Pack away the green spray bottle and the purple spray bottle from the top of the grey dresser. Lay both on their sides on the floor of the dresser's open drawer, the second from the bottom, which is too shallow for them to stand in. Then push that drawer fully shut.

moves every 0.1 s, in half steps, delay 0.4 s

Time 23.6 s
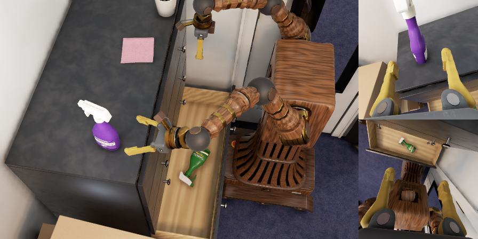C561 R518806496500600500517500599100e587776524 L461778386409535525526499597100e568773422

hold
Le467522497
L506500502
L506500502
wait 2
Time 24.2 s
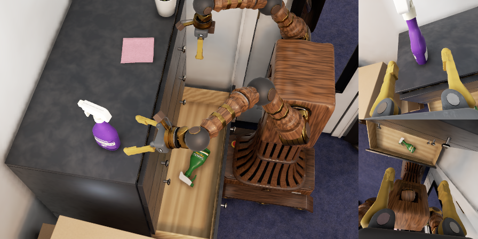C561 R518806496500600500517500599100e587776524 L460777386409534524526499597100e568773422

L492504504500498500500
L477510510500496500500
L452518516497494500500
L436526521497494500500
L423532521500494500500
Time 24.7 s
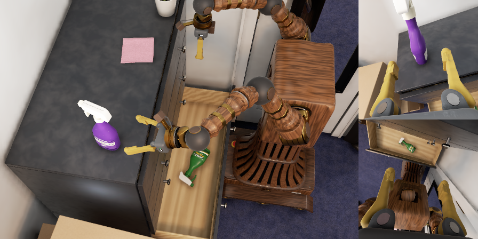C561 R518806496500600500517500599100e587776524 L460777386409534524526499597100e568774423

L420534522500494500500
L427530520
L439526516
L457520513
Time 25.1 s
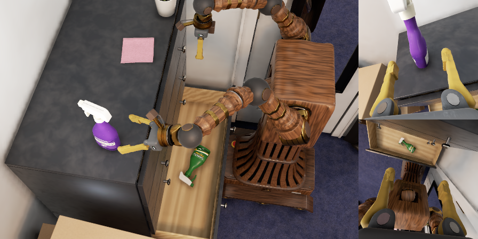C561 R518806496500600500517500599100e587776524 L453780388409534522523500597100e564777424

L475514509
hold
hold
hold
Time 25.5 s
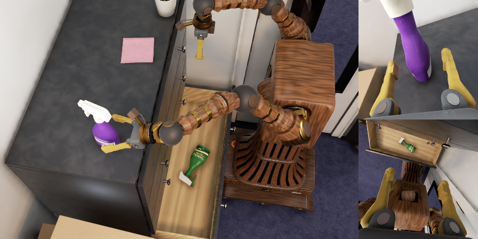C561 R518806496500600500517500599100e587776524 L439785392408535519521500598100e555784421

L507500500500500500460
L507500500500500500460
L507500500500500500460
L508500499500500500466
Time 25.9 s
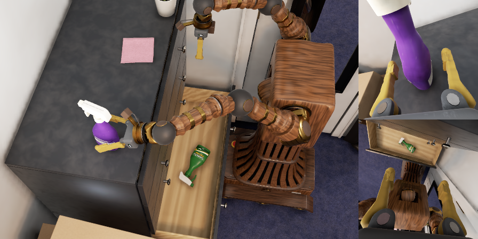C561 R518806496500600500517500599100e587776524 L435787393408535519521500598100e552786420

hold
hold
hold
L507500500500500500493
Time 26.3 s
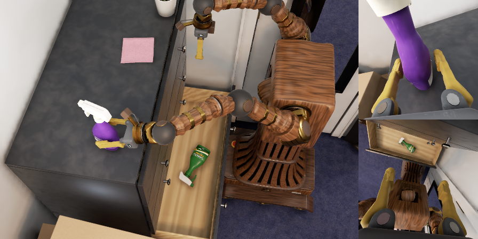C561 R518806496500600500517500599100e587776524 L435787393408535519521500598069e552786419

L507500500500500500504
hold
hold
hold
hold
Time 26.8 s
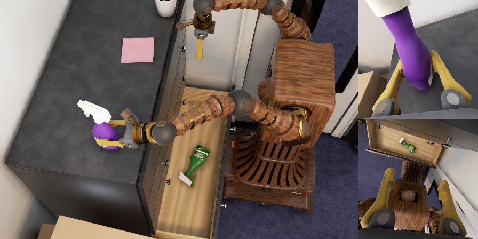C561 R518806496500600500517500599100e587776524 L435787393408535520521500598051e552786419

hold
hold
L507500500
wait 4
Le480522480
Le486516472
Le491512463
Le492514461
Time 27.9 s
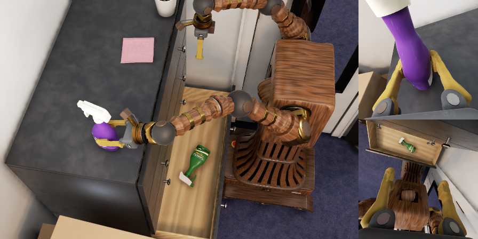C561 R518806496500600500517500599100e587776524 L435787393408535520521500598051e552787419

Le490516460
Le488520460
L510494500
L516484499
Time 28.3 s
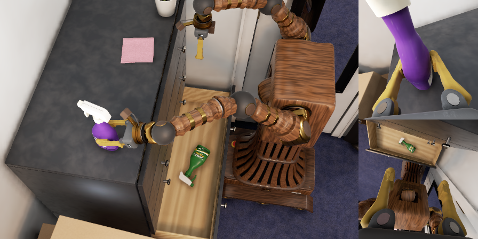C561 R518806496500600500517500599100e587776524 L435787393408535519521500598051e554785417

L523470500
L533458500501498498500
L547454498505492494500
L559458495507488488500
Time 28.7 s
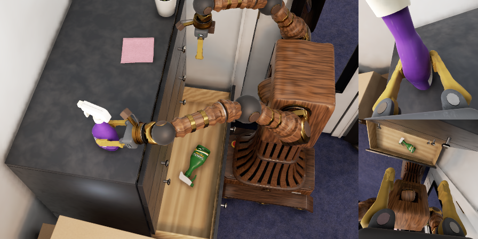C561 R518806496500600500517500599100e587776524 L435787392408535519521500598051e557782411

L573468493510484480500
L586478490514480473500
L593488488516476467500
L597494489517474465500
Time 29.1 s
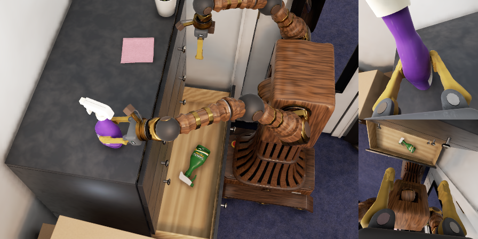C561 R518806496500600500517500599100e587776524 L439780392409537518519498598051e560780411

L597498489515474464500
L597498489515474464500
L597498489516474462500
L599498490516474462500
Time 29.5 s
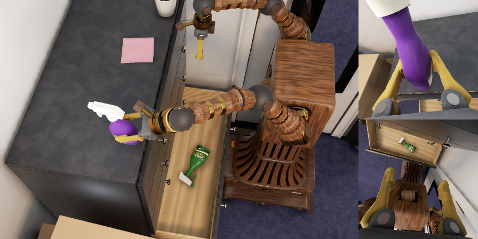C561 R518806496500600500517500599100e587776524 L453777390414550511506488599051e566775416

L599496490516474462500
L599496490515474464500
L599498490516474462500
L599500490518474463500
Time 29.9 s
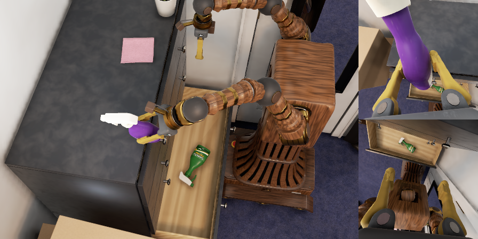C561 R518806496500600500517500599100e587776524 L468776388425566504487479597051e572771420

L596510493517474465500e475512493
L590524498514476468500
L577548509512480471500
L565572517510484475500
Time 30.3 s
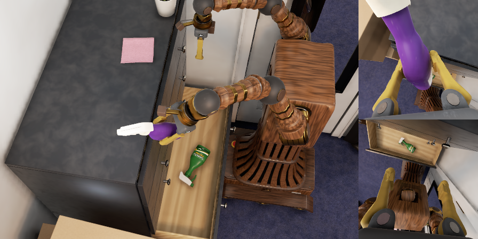C561 R518806496500600500517500599100e587776524 L484775387441581501467475591051e575770421

L557596524510486477500
L551612529507486480500
L548622532506486482500e488518574
L547626534506488482500e482522569
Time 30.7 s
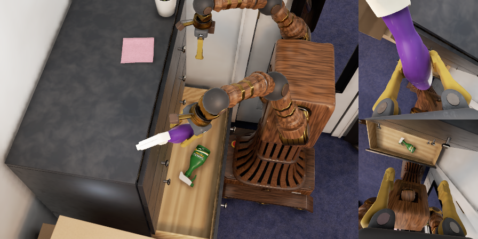C561 R518806496500600500517500599100e587776524 L498780387456590501450475583051e578768424

L544626531508488483500e481522558
L540626530507488485500e480520543
L531600522504492488500e476518527
L519558512
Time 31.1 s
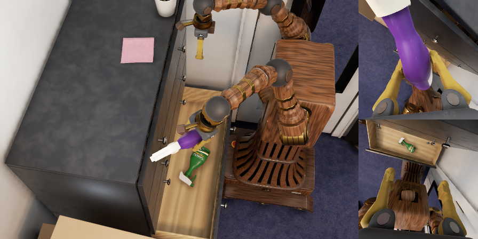C561 R518806496500600500517500599100e587776524 L506800391466594502441477577051e582768437

hold
hold
hold
L504504501501498498500
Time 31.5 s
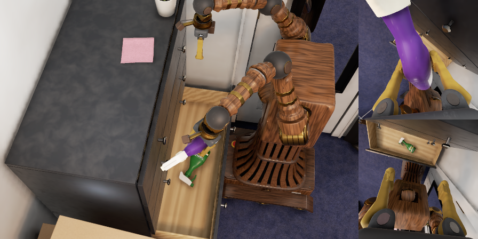C561 R518806496500600500517500599100e587776524 L511819396473596504435479573051e584770446

L506540505502496497500
L510584507505494494500
L508618509506492492500
L508630506505492491500e434530504
L506634505503494492500e426534501
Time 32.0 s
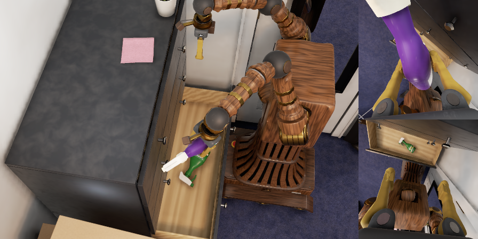C561 R518806496500600500517500599100e587776524 L512822396475597504434480573051e583771447

L505634504502494491500e422538496
L503634502503494492500e427532477
L503634502503492492500e428530462
L502632504503494492500
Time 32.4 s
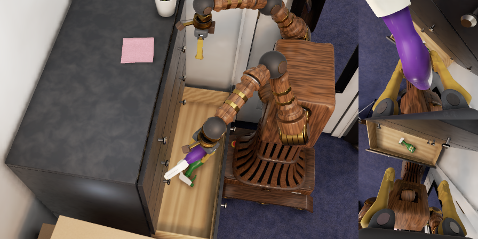C561 R518806496500600500517500599100e587776524 L513836398478597506431480570051e579772448

L502632504503494492500
L502632504503494492500
L502634504503494492500
L503634502502494494500e407576466
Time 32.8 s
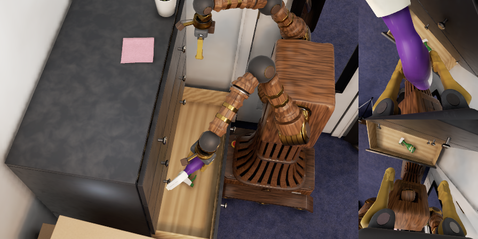C561 R518806496500600500517500599100e587776524 L513863398484598508427482566051e570776445

L502632504502494494500
L502632504502494494500
L502632504503494492500
L503634502503492492500e420610466
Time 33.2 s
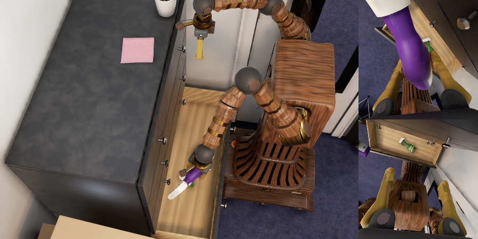C561 R518806496500600500517500599100e587776524 L512887399489599510424485563051e559782437

L503634502503492492500e425618470
L503634502502494494500e433624476
L502632504504494495500e440630479
L502632504504494495500
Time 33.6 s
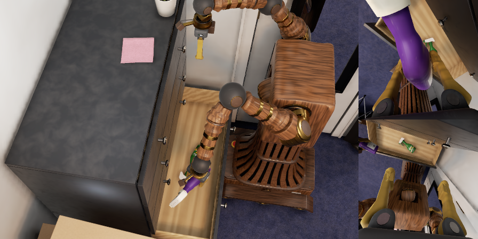C561 R518806496500600500517500599100e587776524 L512910400493599511421488560051e546793429

L502632504505494494500
L502632504503494492500
L503632502502494494500
L502632504502494494500e488654509
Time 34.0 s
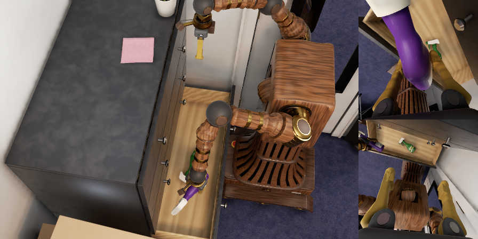C561 R518806496500600500517500599100e587776524 L512931400497599512419490557051e535811422

L502630504504494495500e499658512
L502620504504494495500
L504604505504496495500
L504578505502496497500
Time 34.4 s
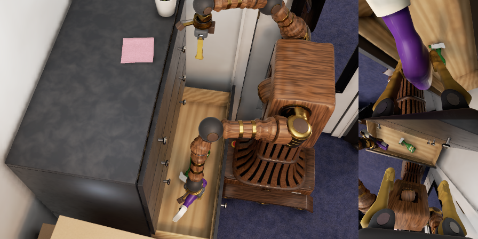C561 R518806496500600500517500599100e587776524 L512957401502599515416494553051e530832418

L502552504
L502526504
L502508501500500500500
L503498500
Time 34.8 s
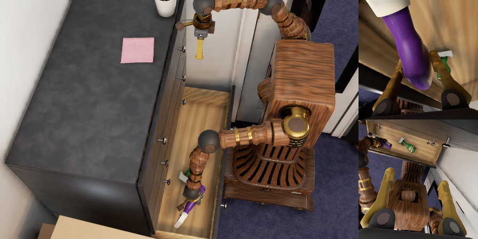C561 R518806496500600500517500599100e587776524 L512979401505598517414496550051e530855418

hold
hold
L504506498
L504520498
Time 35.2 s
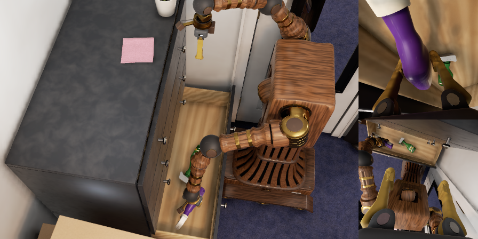C561 R518806496500600500517500599100e587776524 L511987402506598518413496549051e532863418

L505540496
L504552498
L506556499
L504550501
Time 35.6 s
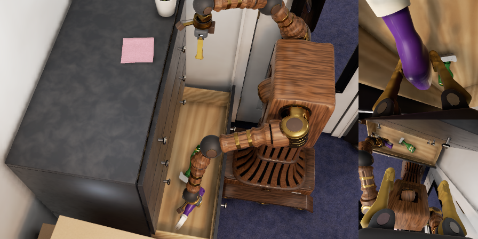C561 R518806496500600500517500599100e587776524 L511987402506598518413497549051e532864418

L504540498
L504530498
L506520499
L506510502
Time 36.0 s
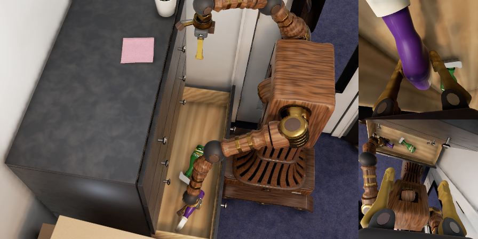C561 R518806496500600500517500599100e587776524 L511997402507598518413497549051e535874417

L504502501499500502500
hold
hold
hold
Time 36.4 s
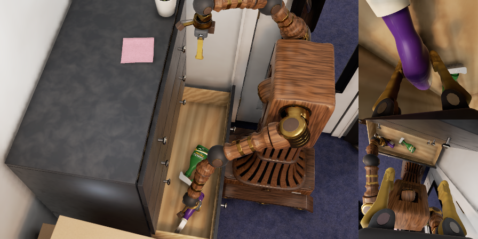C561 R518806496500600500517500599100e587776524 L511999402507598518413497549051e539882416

hold
hold
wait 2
L504494498
hold
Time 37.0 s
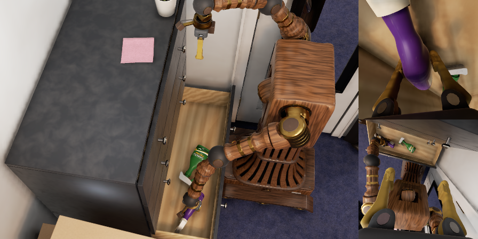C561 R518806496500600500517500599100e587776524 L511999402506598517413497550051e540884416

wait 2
L506494499499500502519
L506494499500500503529
L506488499
L504480498499500502529
L504470495
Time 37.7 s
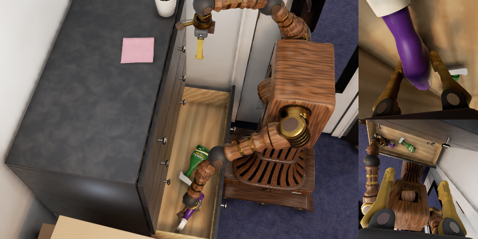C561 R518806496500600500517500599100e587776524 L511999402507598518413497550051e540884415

L500460493500500500508
L500452490e487476507
L500444490502500501497e484464511
L505440494500500503500
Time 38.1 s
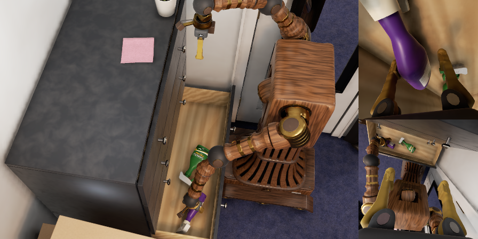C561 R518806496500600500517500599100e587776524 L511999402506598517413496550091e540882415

L510438500499498504491
L521422506498498506500
L527402508500498507491
L533384510500498510500e479376491
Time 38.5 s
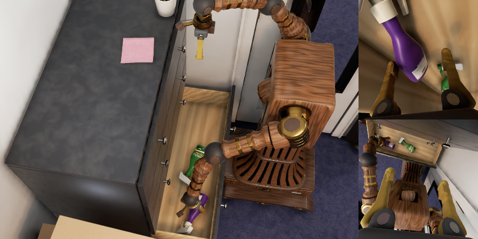C561 R518806496500600500517500599100e587776524 L511996400506598517413496550097e536875416

L539378512500498510489e488372483
L547382514500498513500e501374473
L557396521500498513486e509394469
L566426526502498514500e508430493
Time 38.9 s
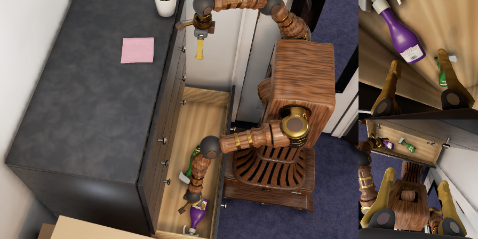C561 R518806496500600500517500599100e587776524 L513984401502599517413494549079e531859415

L565454527501498516500e497472543
L566474526499498517486e490504578
L580486531500498520500e490530588
L599492536499494527481e493554585
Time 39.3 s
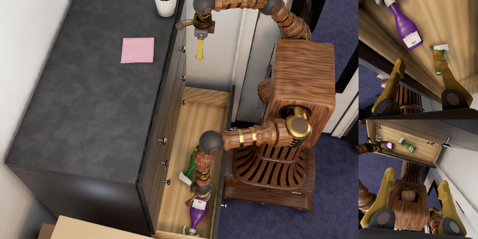C561 R518806496500600500517500599100e587776524 L519964404495598517413487548058e531835407

L614494539498494532500
L616494539496494535484
L598498533497496530500
L571504522497496523500
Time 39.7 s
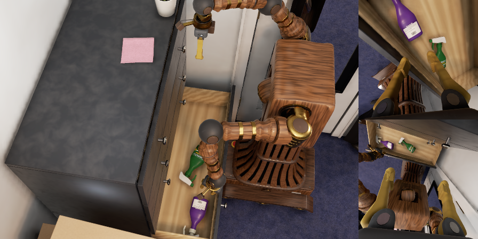C561 R518806496500600500517500599100e587776524 L530958408485597517414478547041e530832419

L547510514499498517500
L541516512500498513500e503544460
L539518512500498513494e504530370
L530540510499496517500e518550332
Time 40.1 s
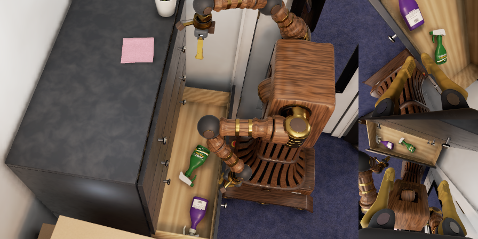C561 R518806496500600500517500599100e587776524 L549957415467593514418464544015e529847430

L520570507499496524500e536586358
L510596503499496527500e551614418
L506608499499496527492e555618464
L504594498500496523500e547596488
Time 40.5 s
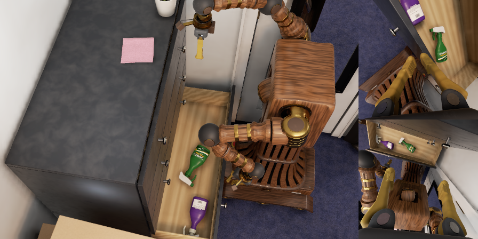C561 R518806496500600500517500599100e587776524 L556959418458590513421457543008e530857423

L503570500499498517500e539566489
L503540500e523534490
L503518500
hold
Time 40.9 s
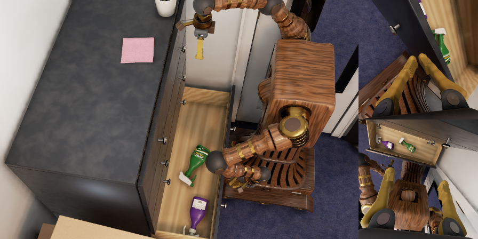C561 R518806496500600500517500599100e587776524 L559974419445583511427446542000e538876404

hold
hold
L494500501e494488495
L485500503e494484488
